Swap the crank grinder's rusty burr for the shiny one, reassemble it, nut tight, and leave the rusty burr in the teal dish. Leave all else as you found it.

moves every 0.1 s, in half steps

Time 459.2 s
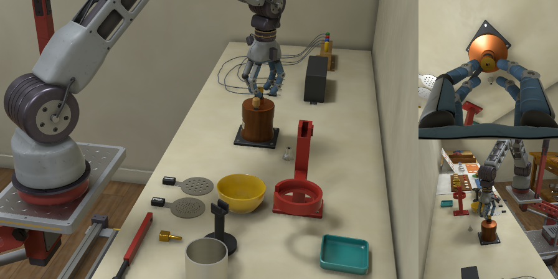C529 R538667620500600500592500538030t519477647i518523647m482523646r482477646e471562566

R481502497500622500500
R482500499500622500500
R480500503500620500500
R483500509500620500500
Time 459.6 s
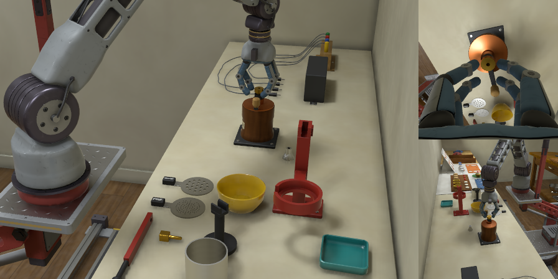C529 R534667620500600500589500455030t519477647i518523647m482523646r482477646e469560566

R486500512500622500500
R488500514500622500500
R490498518500622500500
R495500519498622500500
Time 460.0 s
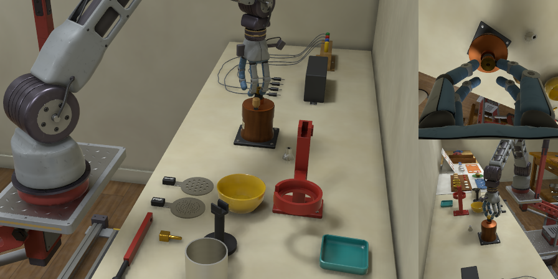C529 R532667622500600500533500406030t519477647i518523647m482523646r482477646e468560567

R499500520498622500500
R503502518500622500500
R507500517500614500500
R504500512500574500500
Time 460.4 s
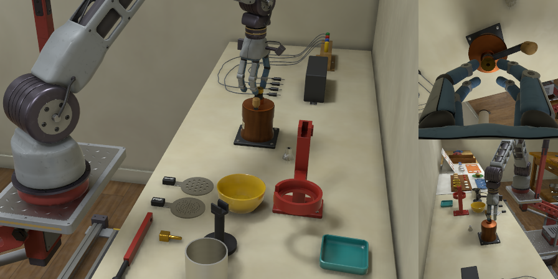C529 R532667627500600500444500417030t519477647i518523647m482523646r482477646e469562570

hold
R500500500
R502500500500500500500
hold
R500500500t500502500i500498500m500499500r500501500
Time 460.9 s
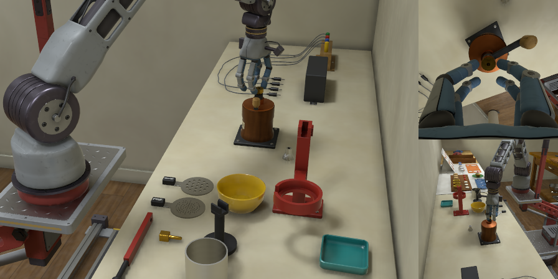C529 R532667627500600500440500420030t519477647i518523647m482523646r482477646e469562570

R500500498500498500500t500505500i500494500m500495500r500504500
R500502498t500505500m500492500r500508500
R500502500500496500500t500505500i500494500m500495500r500509500
R500500500t499500500i500499500m500495500r500504501
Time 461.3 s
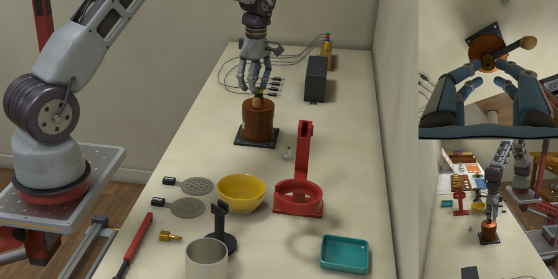C529 R532667627500600500441500419022t519481647i518520647m482517647r482483646e469562570

R500500500500496500500m500496500r500504500
R500500498500494500500t500510496i500484494m500488495r500511495
R497502496500476500500t500520492i500472487m500476488r500523488
R497500492500452500500t500526487i500463480m500470482r500530482
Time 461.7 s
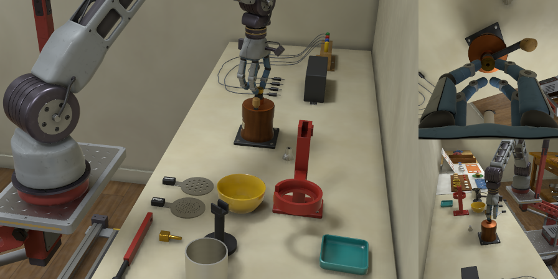C529 R532667626500600500448500415020t518482646i518518647m482506643r482494643e469562570

R496500488500420500500m500477487r500522487
R498500484500396500500t500526487m500478487r500522487
R499498482500384500500t500525488
R503498481500380500500
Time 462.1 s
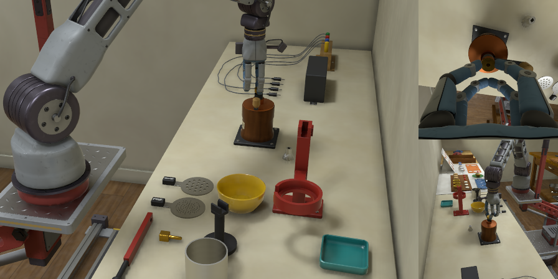C529 R532667623500600500512500401018t518483646i518518646m482505642r482495642e468560568

R507500481500378500500
R512498484500380500500
R516498487500380502500
R517500489500380502500
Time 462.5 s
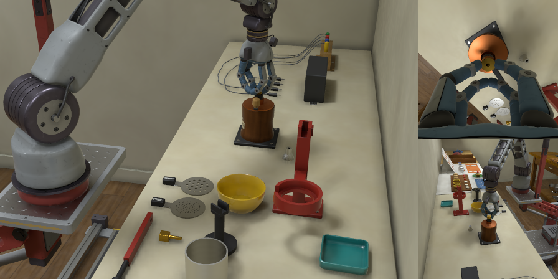C529 R533667620500600500577499436018t518483646i518518646m482505642r482495642e469560566

R519500493502380500500
R520498497502380500500
R521498503500380500500
R519498507500378500500
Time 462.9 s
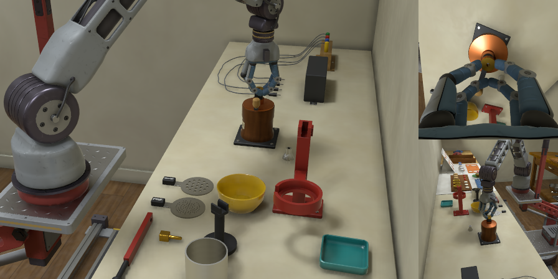C529 R537667619500600500596500527018t518483646i518517646m482505642r482495642e471561566

R518498510500378500500
R516498514500380500500
R511498517500380500500
R509498519500380500500
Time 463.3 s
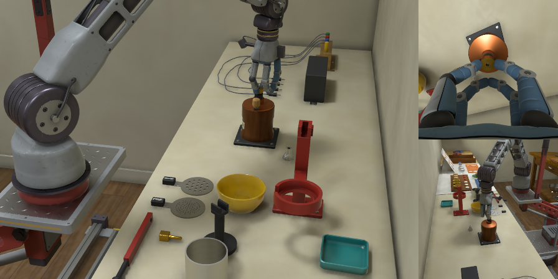C529 R540667622500600500542500591018t519483646i518517646m482505642r482495642e473564568

R503498520500380500500
R501498520500380500500
R495498519500380500500
R492498517500380502500
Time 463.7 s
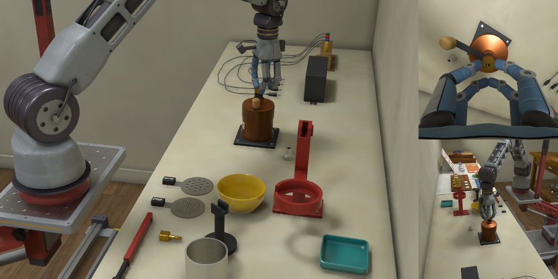C529 R541667625500600500469500595018t519483646i518517646m482505642r482495642e473566570

R488498516500380502500
R486498512500380500500
R483498509500378500500
R481498505500378500500
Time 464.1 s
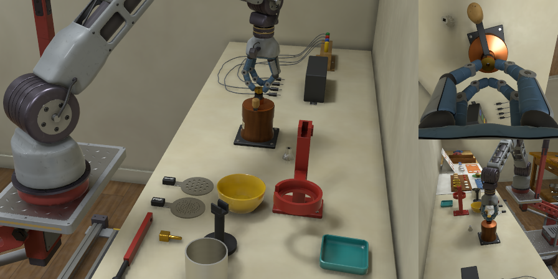C529 R537667628500600500404500529018t519483646i518518646m482505642r482495642e472566571

R482498501500380500500
R483498496500388500500
R490498498500428500500
R496498499500470500500
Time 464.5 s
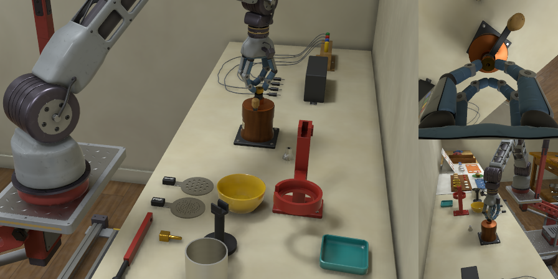C529 R534667628501600500409501458018t518483646i518518646m482505642r482495642e470563571

hold
hold
R500498500500502500500t500519492i501472487m500483491r500517491
Rt500507498i500490497m500494498r500506498
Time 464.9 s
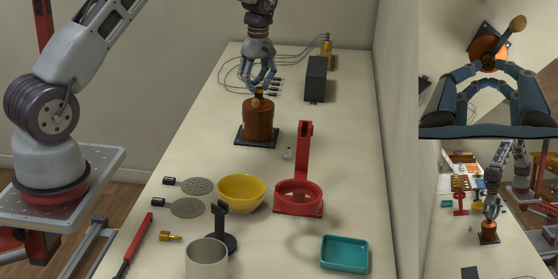C529 R534667628500600500410500456019t518483646i518518647m482505642r482495642e470563571

R500498500500504500500t500499500i500500501m500500501r500500501
R502500502500506500500i500501500m500501500r500499500
R502500502500520500500t500500499
R506500501500538500500t500500499i500500499m500500499r500500499
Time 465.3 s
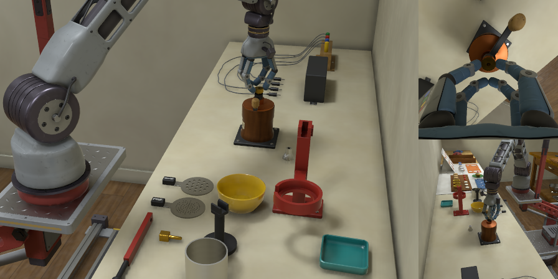C529 R534666628500600500408500462023t518481646i518520647m482507643r482493643e470564571

R510500502500572500500t500497499i500502499m500502499r500498499
R516502502500602500500t500494500i500505499m500509501r500491501
R520500497500618500500t500494501m500513503r500488503
R519500493500620500500t500497501i500502500m500512503r500488503
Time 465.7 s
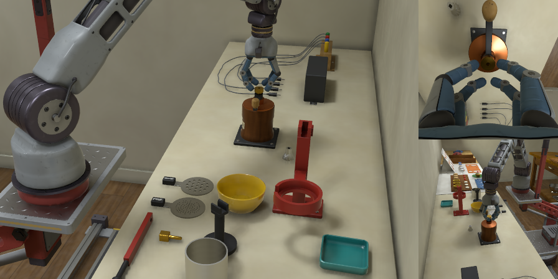C529 R537666629501600500401500514030t518477646i518523646m482511643r482488643e471565571

R517500489500622500500t500501500m500509502r500492502
R514500488500622500500i500499500m500505501r500495501
R512500484500622500500m500503501r500497501
R508500483500622500500
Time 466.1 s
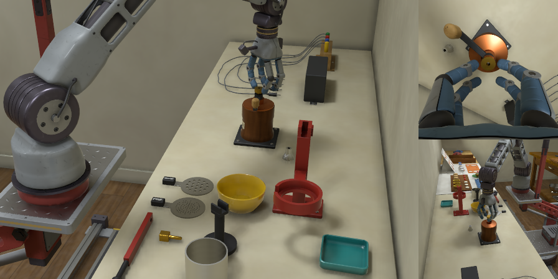C529 R541666626500600500457500590032t518476646i518524646m482522646r482478646e473566570

R503500481500622500500
R499500480500620500500
R493500481500620500500
R489500483500622500500
